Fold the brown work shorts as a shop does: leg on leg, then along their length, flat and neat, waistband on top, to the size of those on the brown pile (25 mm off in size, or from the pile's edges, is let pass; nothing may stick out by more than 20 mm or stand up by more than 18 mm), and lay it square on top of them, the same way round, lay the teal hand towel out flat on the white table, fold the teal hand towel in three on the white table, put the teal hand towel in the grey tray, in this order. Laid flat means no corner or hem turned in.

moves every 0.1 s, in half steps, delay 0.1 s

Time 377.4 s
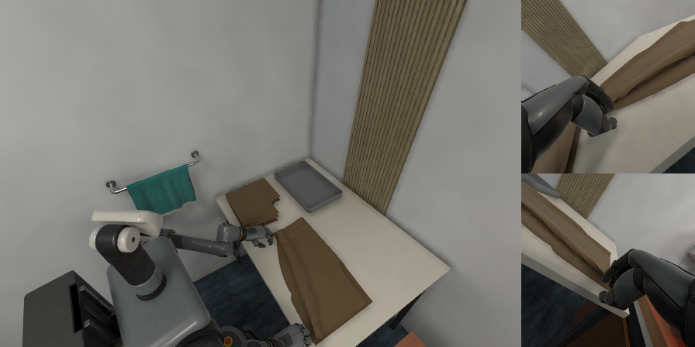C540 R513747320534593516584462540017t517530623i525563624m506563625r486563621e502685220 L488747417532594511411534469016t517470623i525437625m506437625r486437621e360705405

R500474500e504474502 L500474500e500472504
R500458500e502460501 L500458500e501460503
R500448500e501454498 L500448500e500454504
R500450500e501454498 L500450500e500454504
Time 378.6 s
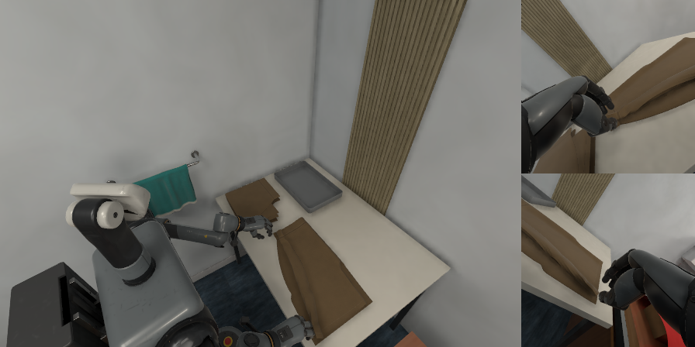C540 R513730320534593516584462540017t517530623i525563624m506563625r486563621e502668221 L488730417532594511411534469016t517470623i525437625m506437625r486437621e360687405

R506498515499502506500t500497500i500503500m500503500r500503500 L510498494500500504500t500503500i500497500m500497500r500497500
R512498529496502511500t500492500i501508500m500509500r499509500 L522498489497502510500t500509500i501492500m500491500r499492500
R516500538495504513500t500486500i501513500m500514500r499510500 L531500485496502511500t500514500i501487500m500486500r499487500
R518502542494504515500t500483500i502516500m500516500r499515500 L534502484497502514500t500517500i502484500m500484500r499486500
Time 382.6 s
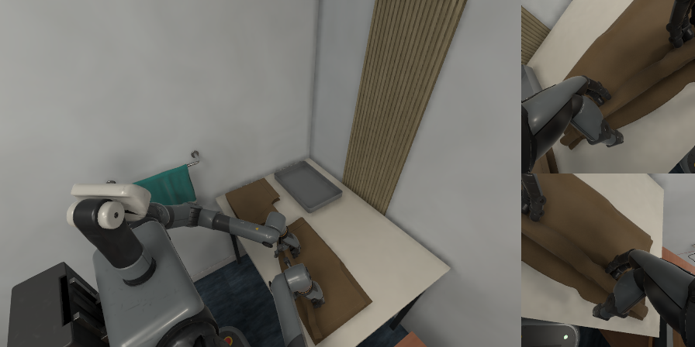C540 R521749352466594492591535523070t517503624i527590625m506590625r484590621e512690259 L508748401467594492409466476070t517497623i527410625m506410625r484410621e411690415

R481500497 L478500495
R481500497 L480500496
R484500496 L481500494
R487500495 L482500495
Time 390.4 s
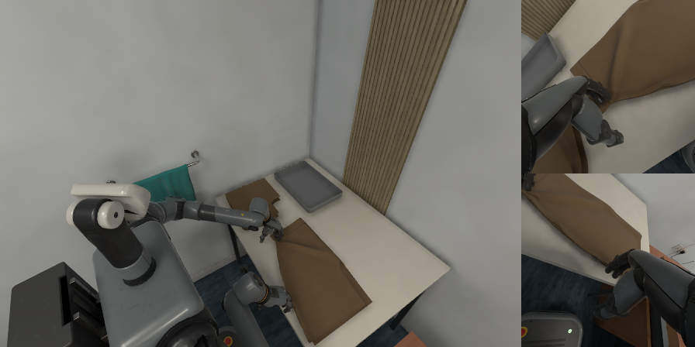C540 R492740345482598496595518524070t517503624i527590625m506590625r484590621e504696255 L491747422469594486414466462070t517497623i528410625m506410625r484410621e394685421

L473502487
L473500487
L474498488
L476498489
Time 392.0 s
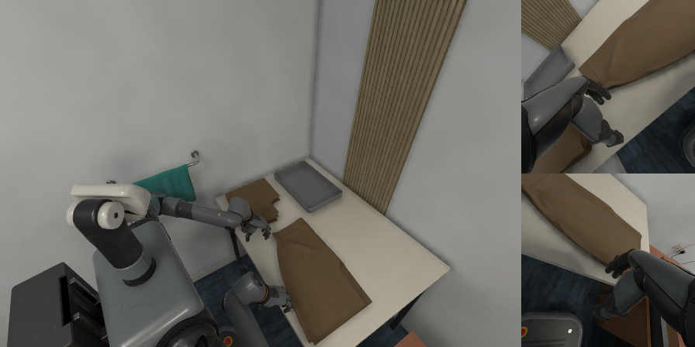C540 R492740345482598496595518524070t517503624i527590625m506590625r484590621e504696255 L478736419480598493409478466070t517497623i528410625m506410625r484410621e374678422

L501486510502504492500
L502488508501504494500
hold
L502498501501500498500
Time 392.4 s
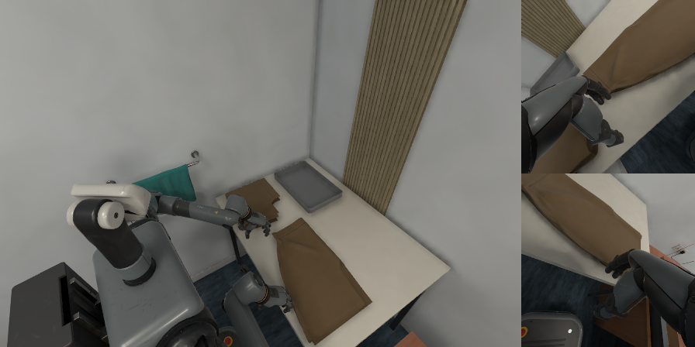C540 R492740345482598496595518524070t517503624i527590625m506590625r484590621e504696255 L478734421483598494407482468070t517497623i528410625m506410625r484410621e373676423

hold
hold
Le502492505
Le505462523
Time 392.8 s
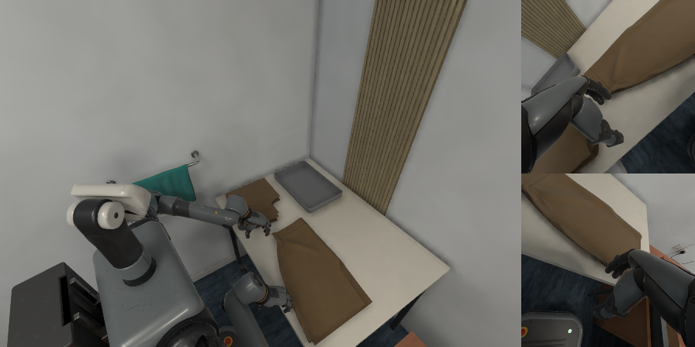C540 R492740345482598496595518524070t517503624i527590625m506590625r484590621e504696255 L478734421484599495407483467070t517497623i528410625m506410625r484410621e373676423

Le511436538
L497500501e515426540
Le518428535
Le520432529
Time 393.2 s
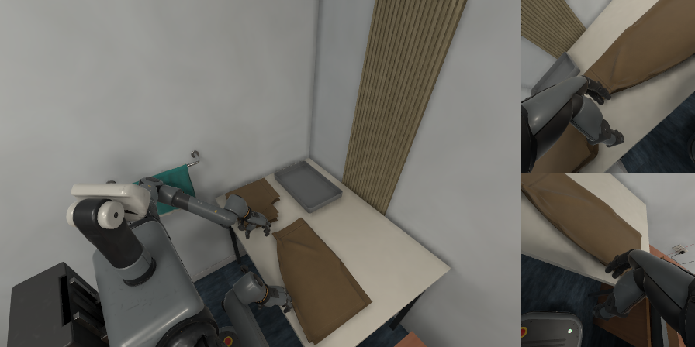C540 R492740345482598496595518524070t517503624i527590625m506590625r484590621e504696255 L478734421484599495407483468070t517497623i528410625m506410625r484410621e376661431

L499500502497500501500e523438524
Le523444520
L497500501e524450515
L498500499500498500500e522448514
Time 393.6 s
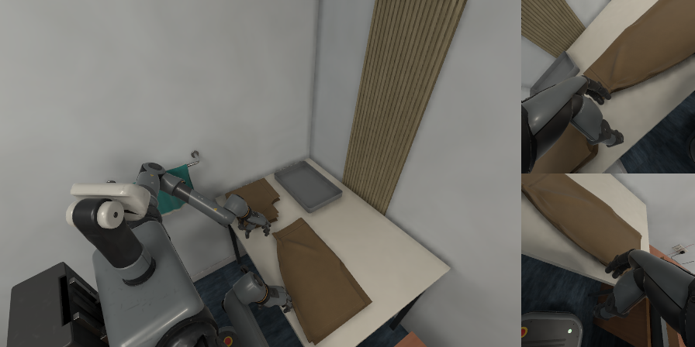C540 R492740345482598496595518524070t517503624i527590625m506590625r484590621e504696255 L478734421484599495407483468070t517497623i528410625m506410625r484410621e380649435

Le526454512
L500498500e525458509
Le523456508
Re504498500 Le524458506
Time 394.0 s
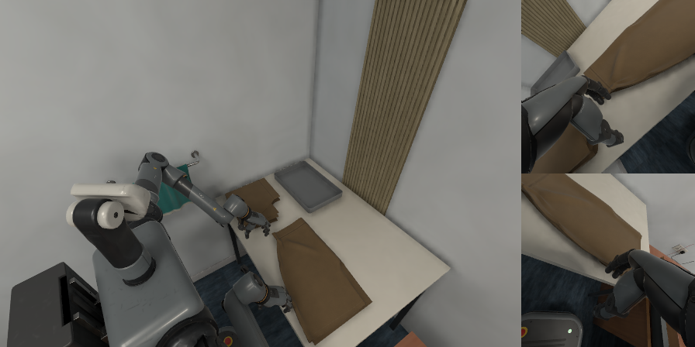C540 R492740345482598496595518524070t517503624i527590625m506590625r484590621e504696255 L478734421484599495407483467070t517497623i528410625m506410625r484410621e386639437

Le525460504
L500500500e528460504
Le529462502
Le530464500
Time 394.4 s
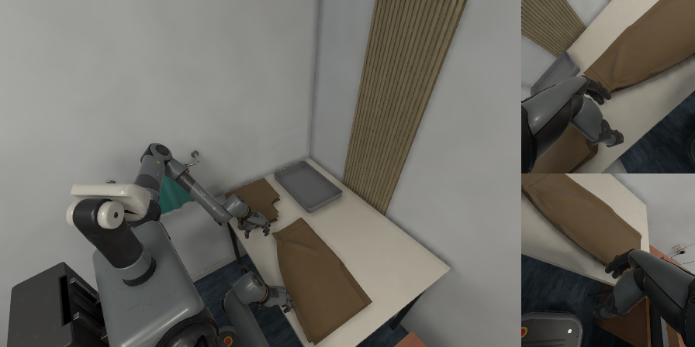C540 R492740345482598496595518524070t517503624i527590625m506590625r484590621e504696255 L479734421484599495407483468070t517497623i528410625m506410625r484410621e392631438

L497500501e530462498
Le533460498
hold
hold
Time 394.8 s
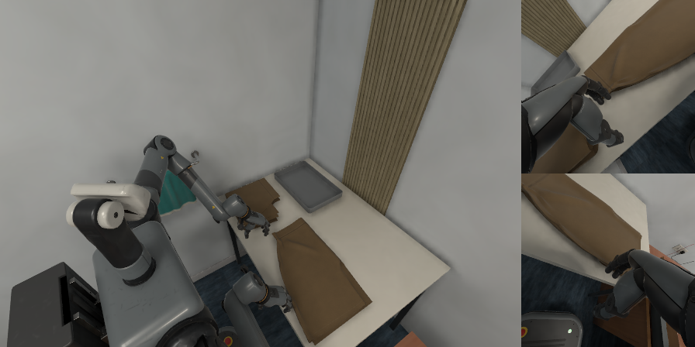C540 R492740345482598496595518524070t517503624i527590625m506590625r484590621e504695255 L478733421484599495407484468070t517497623i528410625m506410625r484410621e397623438

hold
R500500500 L500500500
hold
Re513494505
Re541474513
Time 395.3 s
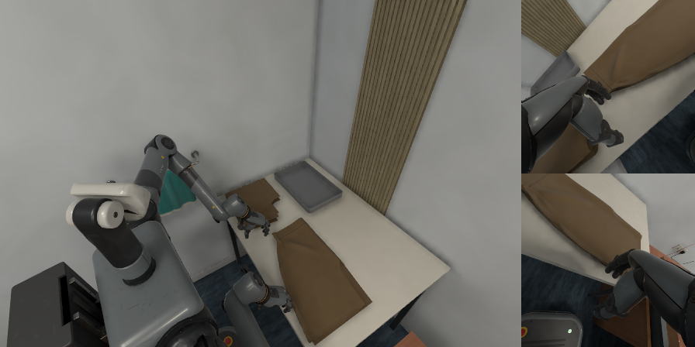C540 R492740345482598496595518524070t517503624i527590625m506590625r484590621e505695255 L478734421484599495407483468070t517497623i528410625m506410625r484410621e397624438

Re563454523
R503500499e568442530
Re564440533
Re558440536
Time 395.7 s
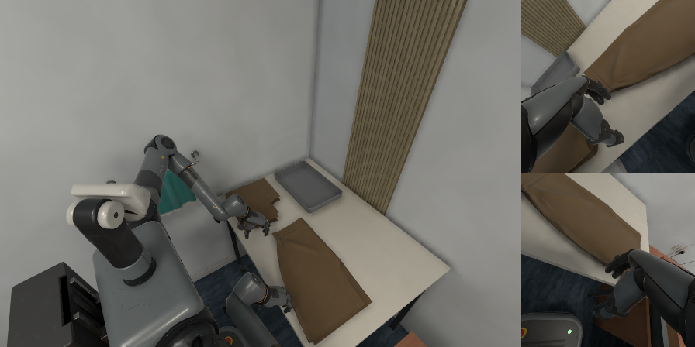C540 R492740346483598496595518524070t517503624i527590625m506590625r484590621e519684261 L478734421484599495407483468070t517497623i528410625m506410625r484410621e397624438

R501500498498500499500e552438538
Re550434543
Re544434544
Re539432546
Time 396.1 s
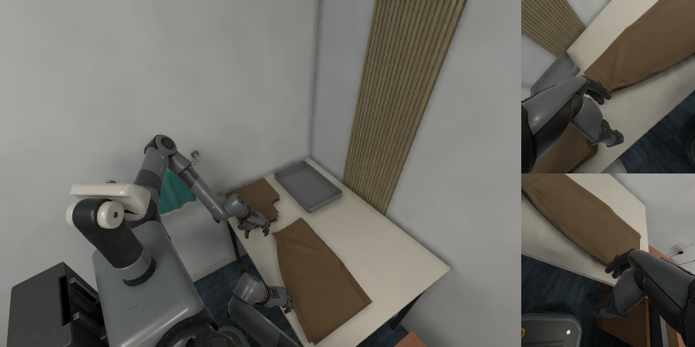C540 R492740345483598496596517524070t517503624i527590625m506590625r484590621e529670270 L478734421484599495407483468070t517497623i528410625m506410625r484410621e397624438

R503498499e533430548
Re527430551
Re521430554
R501498498e514426558
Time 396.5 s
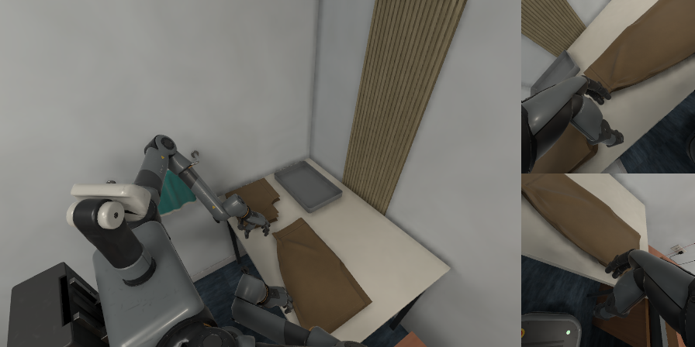C540 R492740346483598496595518524070t517503624i527590625m506590625r484590621e535655281 L478733421484599495407483468070t517497623i528410625m506410625r484410621e397624438

Re509426559
Re502426563
R502500501e495428563
Re488424568
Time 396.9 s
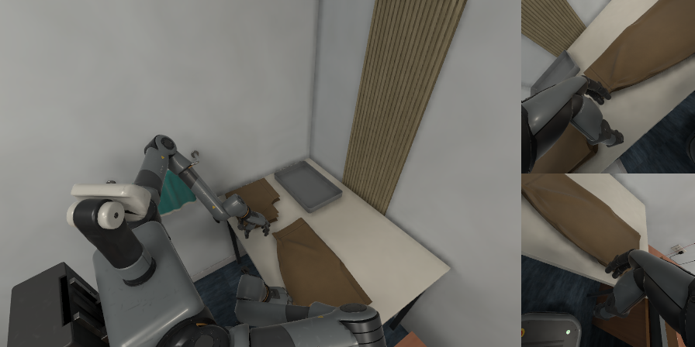C540 R492740345482598496595518524070t517503624i527590625m506590625r484590621e536639294 L478734421484599495407483468070t517497623i528410625m506410625r484410621e397624438

R503498499e481428565
R503498499e487458536
Re493488512
hold
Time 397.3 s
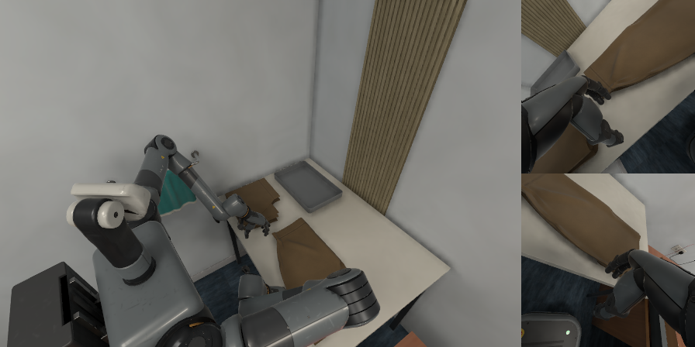C540 R492740345482598496595518524070t517503624i527590625m506590625r484590621e533630303 L478734421484599495407483468070t517497623i528410625m506410625r484410621e397624438

hold
hold
B503500503
B513500516
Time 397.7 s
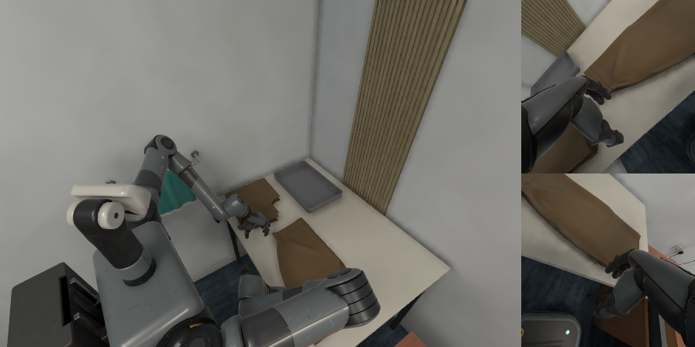C540 R493740346482598496595518524070t517503624i527590625m506590625r484590621e534630304 L478733421484599495407483468070t517497623i528410625m506410625r484410621e397624438

B527501534
L502504505499498502500 B538502549
R504504509 B542502552
B537502545
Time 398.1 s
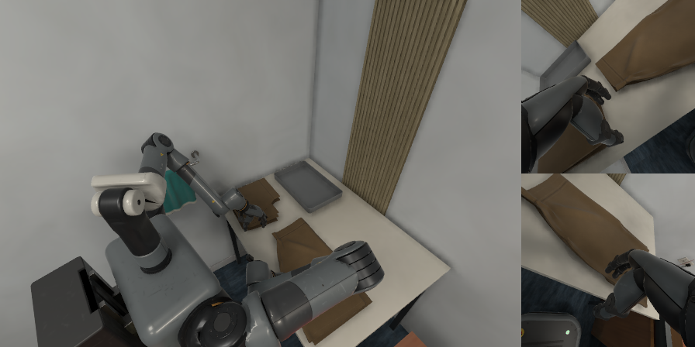C540 R499740365483598493591518536070t517503624i527590625m506590625r484590621e544630328 L475734438484598493412483455070t517497623i528410625m506410625r484410621e392624444

B523501528
R495496493501500498500
R495494488 L497492489
hold
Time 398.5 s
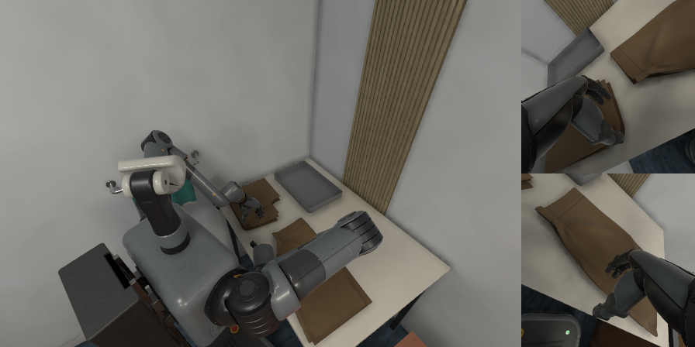C540 R500740372484598492589518541070t517503624i527590625m506590625r484590621e548630338 L473734444485599492415483451070t517497623i528410625m506410625r484410621e390624446

hold
hold
hold
hold
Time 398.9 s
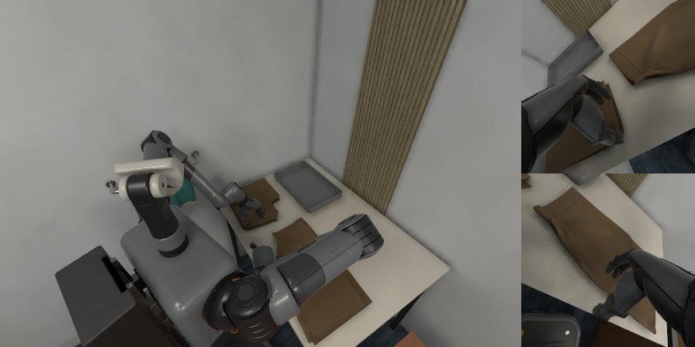C540 R501740372484598492590518541070t517503624i527590625m506590625r484590621e548630338 L473734445485598492414483451070t517497623i528410625m506410625r484410621e391624446

hold
hold
hold
R501498503t500505500i500495500m500496500r500496500e503504495 L506496506499504502500t500494500i500505500m500504500r500504500
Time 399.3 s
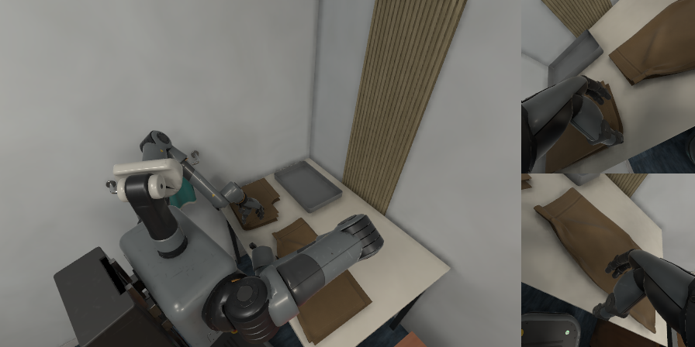C540 R500740372484598493590518541070t517503624i527590625m506590625r484590621e548630338 L473733444485599492414483451070t517497623i528410625m506410625r484410621e390624446

R501494503501502498500i499494500m500495500e506508489 L511490506498508504500m500505500e511490501
R501490503t500505500i499494500m500495500r500496500e506512489 L514488508500510504500t500494500i500505500m500505500r500504500e511490501
R502490505501504498500t500505500i500495500m500495500r500496500e506512489 L516488509499510506500t500495500i500505500m500505500r500505500e515492501
R502490508501504498500t500505500m500496500r500495500e505512491 L518488510499512506500i500502500m500501500r500505500e520488502
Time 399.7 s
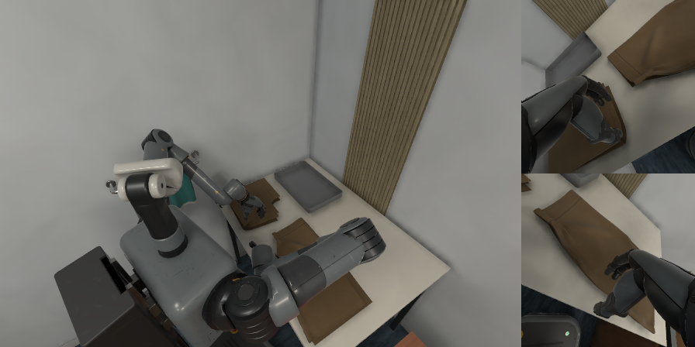C540 R501738373485599493591517539058t517509624i527583625m506584625r484585621e549632335 L476731446481598492412479457058t517490623i527416625m506416625r484415621e393622446

R501490510501504498500t500508500i500495500e504512493 L519488511499514506500t501486499i499508499m500504499e527486501
R501490510500504496500t500501500i500499500r500499500e503514495 L521488511498514508500t500497500i500502500m500501500e531482501
R500490512502504496500r500499500e503514495 L522486510498516508500t500489499i499507500m500505500e534486500
R501490514502504496500t500498500e502512496 L525486509500516509500t499506500i500498500m500501500e531490501
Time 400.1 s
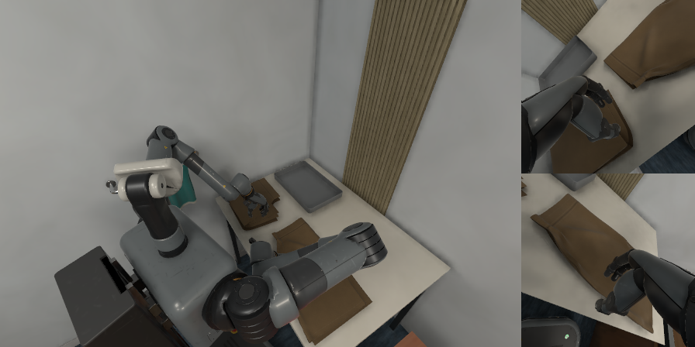C540 R501736375487599494592514537051t517513624i527580625m506582625r484581621e550634334 L480729448475596493409474467045t517482623i526422625m506419625r484419621e399618447

R501490514502504496500i500501500e501514498 L527488510500516509500e529496502
R499490518502504496500e501514498 L527490510498518508500e529502502
R501490519502504496500e499514502 L527490510498520508500e529504502
R500490521500504496500e496508507 L529490509497520510500e534500500
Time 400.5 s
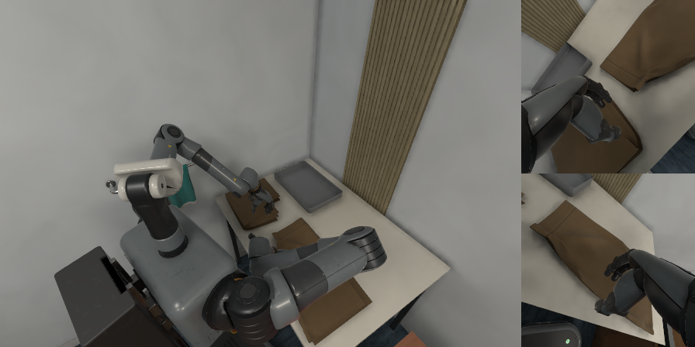C540 R502733379489599496593511534052t517512624i527581625m506582625r484581621e550637334 L485726450467594496408467480051t516487623i527420624m506419624r484419621e406618447

R499492522502504496500e493504512 L529492509499520511500e544498499
R501494523502506496500 L531492510499520511500
R500494525502506496500 L531494510499520511500
R502494526502506496500 L532496508499520511500
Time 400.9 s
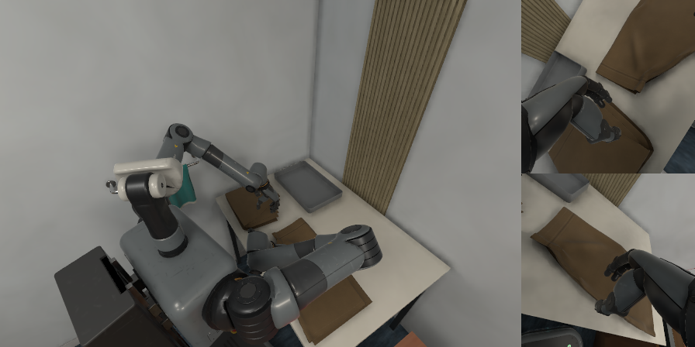C540 R502732384492600497595509530052t517512624i527581625m506582625r484581621e549638337 L492724452459591500409459495052t516487623i527419624m506419624r484419621e415619447

R501496528500506496500 L532498508497522510500
R501498528500506496500 L533500506498522508500
R499498531502508496500 L534500505498522504500
R500500534502512496500 L532502504498522499500
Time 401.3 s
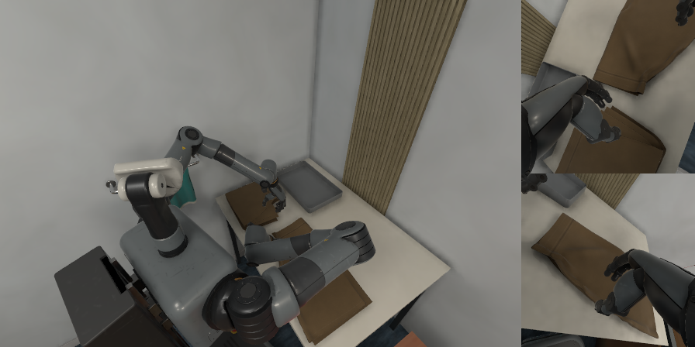C540 R502731391495600498597506525052t517512624i527581625m506582625r484581621e546639341 L499724453454589505412454511052t516487623i527419624m506419624r484419621e424623446

R499502536502514496500 L534504505498524495500
R497502539500516496500e477512531 L534508505499524493500
R498502542500516496500e473510533 L536512501498522492500
R497504544501514498500e476510528 L537514499498522492500
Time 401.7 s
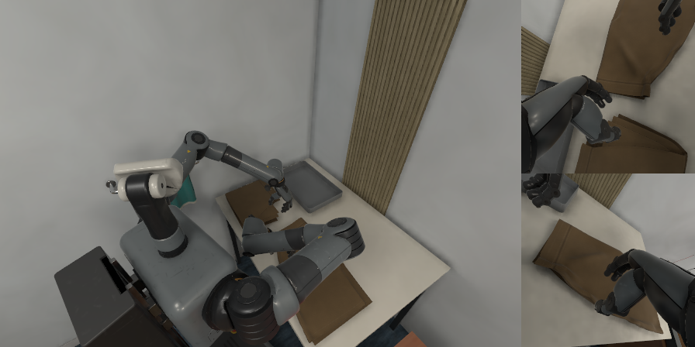C540 R502732399497600499599503513052t517512624i527581625m506582625r484581621e541642347 L507726454460591511413458527052t516487623i527419624m506419624r484419621e429628445

R498504546501514498500 L537514499498524492500
R498506546502516496500 L536516497499524493500
R496506545502516496500 L531516497499522493500
R495506543501514498500 L528516495497520494500
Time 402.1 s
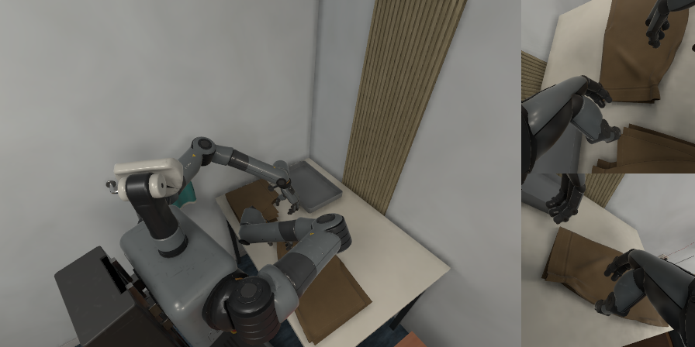C540 R501733409499600500600501502052t517512624i527581625m506582625r484581621e535646353 L514729454467593516417463542052t516487623i527419624m506419624r484419621e434634444

R497504544501514498500 L526514494497520494500e521524491
R496506541501514498500 L522516494495516488500e512520495
R497508539501512498500 L519516494492508485500
R496512537501512498500 L516516495490506485500
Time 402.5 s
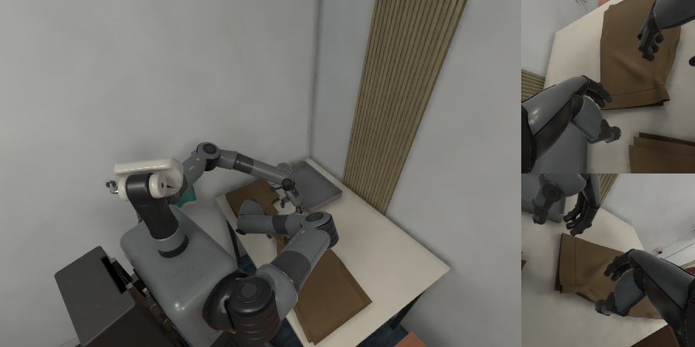C540 R500735418500600500600500491052t517512624i527581625m506582625r484581621e528649358 L520733452476596516420471553052t516487623i527419624m506419624r484419621e436639443

R496512537500512500500 L515516494488506484500
R497512535500512500500 L515518494488504484500
R498514533503512499500 L515520494490504485500
R497516530503512499500 L513518493492504486500
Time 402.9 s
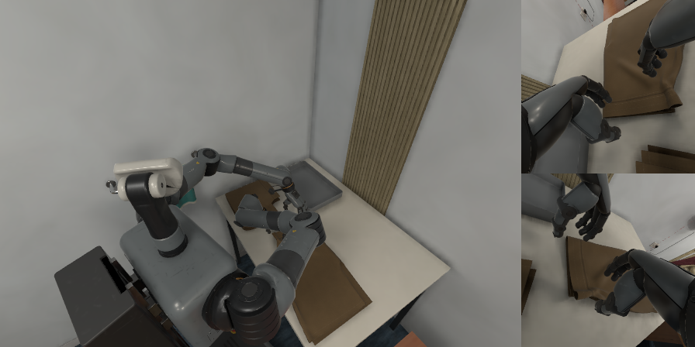C540 R500738426500600500598500482052t517512624i527581625m506582625r484581621e521653362 L523737451487599508420485558052t516487623i527419624m506419624r484419621e435646442

R498514529500510500500 L511518492493504487500
R498514529500508500500 L508516493492504489500
R497514526503508499500 L507516495492504489500
R497512523503508499500e469522506 L506514494494504490500
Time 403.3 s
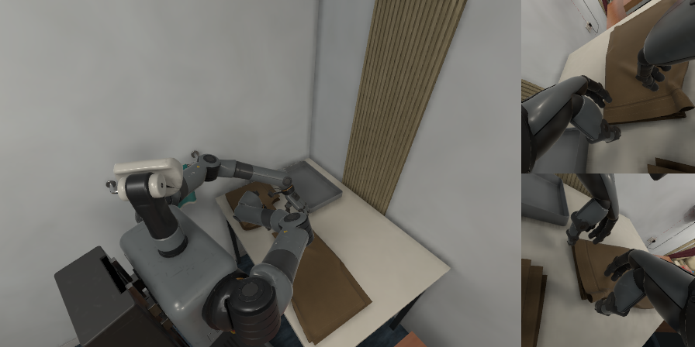C540 R499741432500600500597500475052t517512624i527581625m506582625r484581621e513657365 L526741450496600502421495561052t516487623i527419624m506419624r484419621e435653441

R497510519500506500500e471524503 L506512494495502493500
R499506511500504500500 L505506496496502495500
hold
hold
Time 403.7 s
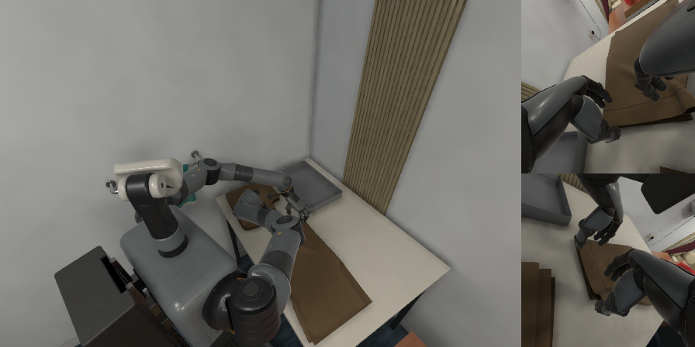C540 R499743435500600500596500471052t517512624i527581625m506582625r484581621e508661365 L526743449500600499422500562052t516487623i527419624m506419624r484419621e435655441

L500500500
hold
hold
R502500501499502497500 L502500501
R503500504499504497500 L505500503499500497500
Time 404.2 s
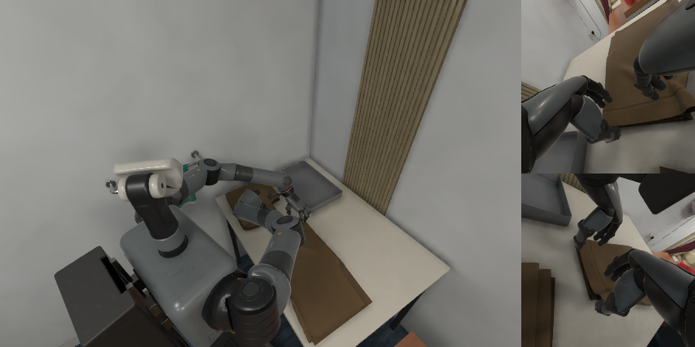C540 R499743435501600500596499471052t517512624i527581625m506582625r484581621e508661365 L527743449500600500422500562052t516487623i527419624m506419624r484419621e435656441

R502500505499504497500 L509500505496500495500
R502500505498504495500 L508500507496500495500
R502500505498506495500 L507500504497500496500
R500500504500504496500 L505502503497500496500
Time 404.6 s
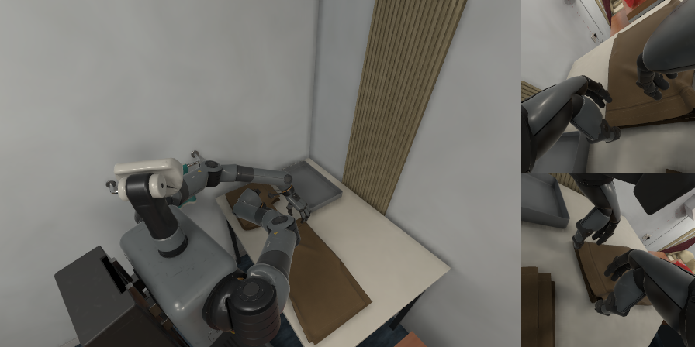C540 R500743436504600498594496467052t517512624i527581625m506582625r484581621e503662366 L528743450503600497422504562052t516487623i527419624m506419624r484419621e436658439

R501500503499502497500 L504500502
hold
hold
hold
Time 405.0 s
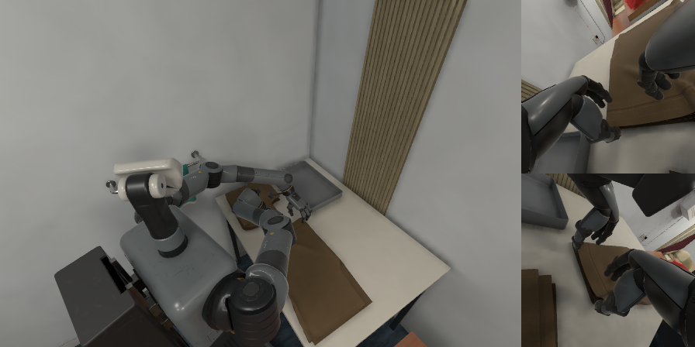C540 R500743436505600498594495467052t517512624i527581625m506582625r484581621e502662367 L529743450504600496422506562052t516487623i527419624m506419624r484419621e436658439

R500504500 L500504500
R500518500e503518499 L500518500e502512501
R500534500e504534500 L500534500e501530503
R500542500e504544500 L500542500e499542502
R502538501e503540499 L502540501e500540500
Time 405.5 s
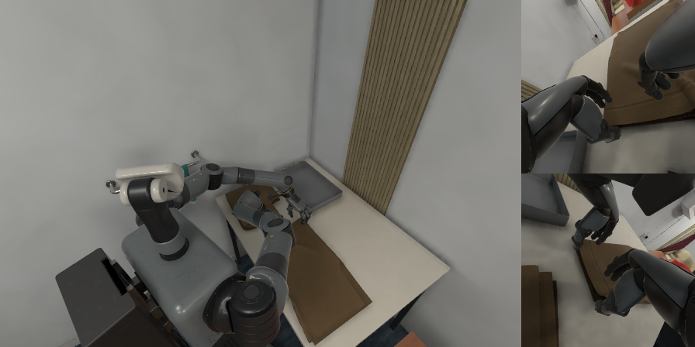C540 R500748436505600498594495467052t517512624i527581625m506582625r484581621e502668367 L529748450504600496422505562052t516487623i527419624m506419624r484419621e437664439

R500528500e501528498 L500528500e499528497
hold
hold
hold
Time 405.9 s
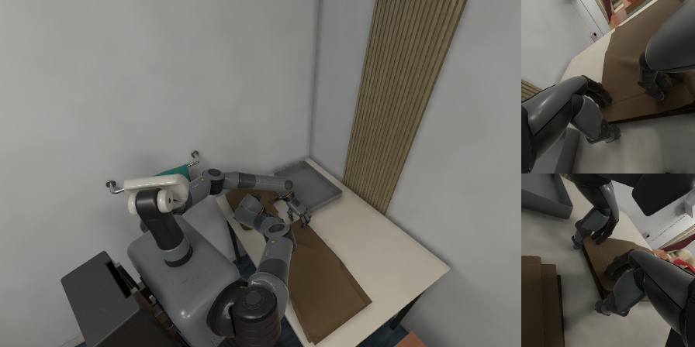C540 R500753436505600498594495467052t517512624i527581625m506582625r484581621e502672367 L529753450504600496422506562052t516487623i527419624m506419624r484419621e437668439

L500502500
Lm500499501
hold
R499502497 L500502500
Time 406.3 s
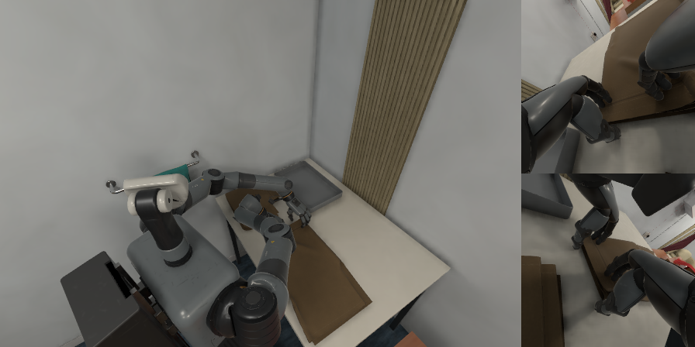C540 R500753436505600498594495467052t517512624i527581625m506582625r484581621e502672367 L529753450504600496422506562052t516488623i527419624m506419625r484419621e437668439

R499506497 L501504498
R501508498 L501506498
R500508500 L501508498502498501500m500499500
R500506500 L499508497
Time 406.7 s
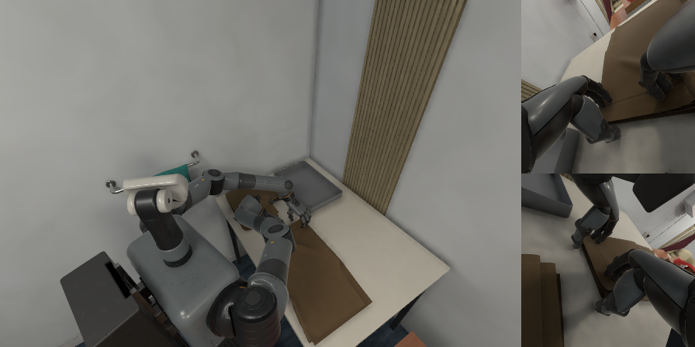C540 R500754436505600498594495467052t517512624i527581625m506581625r484581621e501673366 L529753450504600496422506562052t516488623i527419624m506420625r484419621e437668439

R500506500 L498508499i500499501
hold
L500508500
Rm500499500
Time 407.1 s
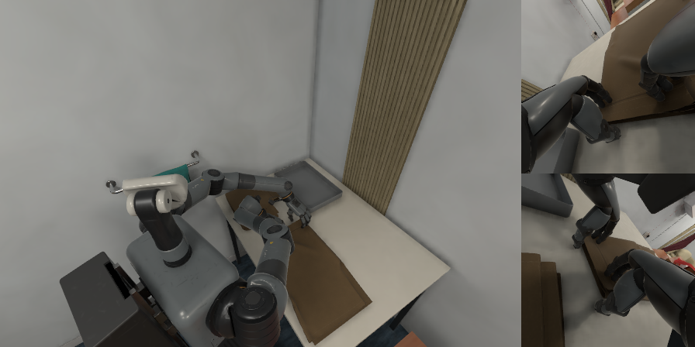C540 R500754436506600498594494467052t517512624i527581625m506581624r484581621e501673366 L529753450505600497421506562052t516488623i527420625m506420624r484419621e437668439

Lm500498501
Rt500504500i500496500m500496500r500496500 Lt500496501i500504500m500503501r500504500
R504506497t500505500i500495500m500495500r500495500 L501508498t500495501i500505500m500504501r500505500
R506506497t500505500r500495500 L504508497t500495500i500505499m500505500r500505500
R505506498t500504500i500495500m500495500r501494499 L504508497t500495500i499506500m500505500r500505500
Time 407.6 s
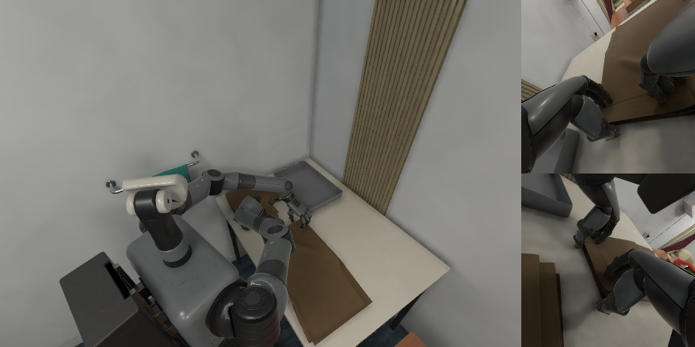C540 R501754435506600498594494467045t517516624i526577624m506578624r485576621e502673366 L530753449505600497421506562043t516483624i526424625m506423624r485423621e437668439

R505506498t500504500i500495500m500495500r501494499 L504508497t500496500i500505500m500505500r500505500
R506506497t500504500r500495500 L504508497t500496500i500505500r501506500
Rt500504500i500496500m500496500r500496500 L503508499t500496500i499506500m500504501r501506500
R505506498t500504500i500496500m500496500r500495500 L503508499t500495500m500504501r501506500
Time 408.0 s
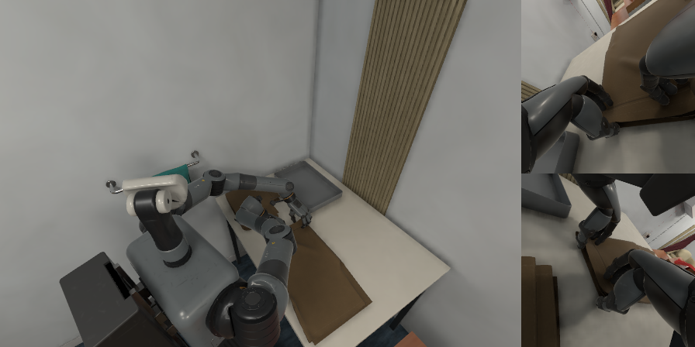C540 R502754435506600498594494467036t517521624i526573624m506573624r485570621e503673366 L531753448505600497422506562033t516479624i526429625m506429624r485430621e438668438

R506506497t500504500i500496500m500496500r500495500 L503508499t500495500i500505500m500504501r501506500
R506506497t500505500i500496500m500496500r500495500 L503508499t500495500i499506500m500504500r501506500
R506506497t500505500i500496501m500496501r500495500 L504510497t500495500i499506500m500505500r501506500
R506508497t500505500m500496501r500495500 L504510497t500495500i499506500r501506500
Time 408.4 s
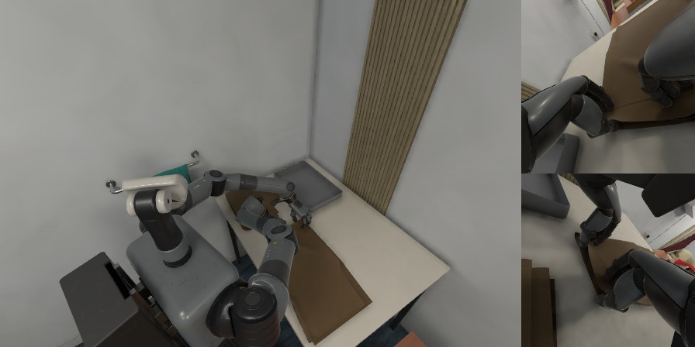C540 R503754435506600498594494467026t517525624i525567625m506568624r486564621e505673366 L532753448505600497422506562022t516473624i525435625m506435624r486437621e439668438

R506508497t500505499i500496500m500496500r500495500 L503508499t500494500i499507500m500504501r501506499
R506508497t500505500i499494500m500495500r500495500 L503510499t500494500i499507500m500504501r501506499
R505508498t500505500m500495500r500495500 L503510499t500493499i499508499m500504500r501506500
R505508498i500495500m500496500r500495500 L503510499t501492499i499509499m500505500r500505500
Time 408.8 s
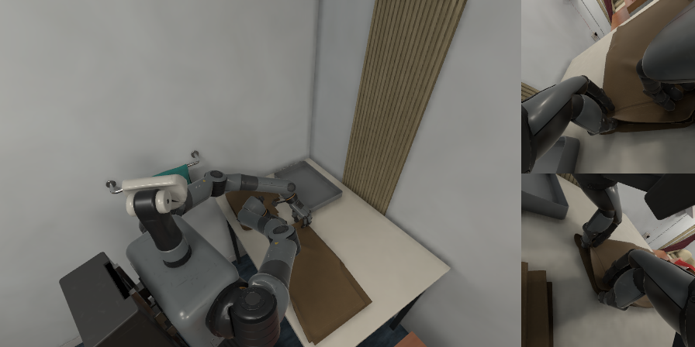C540 R505754434506600498594494467016t517530624i525562625m506562624r486558621e506672365 L533753447505600497421506562013t516470624i525441626m506440624r487445621e440668437

R506508497t500506500i499494500m500495500r500495500 L503510499t501497499i499508499m500504500r500505500
R505510496t499506499i499494499m500495500r500495500 L503510499i500502499m500504500r501506500
R505510496t499507499i499494499m500495500r500495500 L504512500i500501499m500505500
R506510497t500506499i499494499m500495500r501494500 L504510500
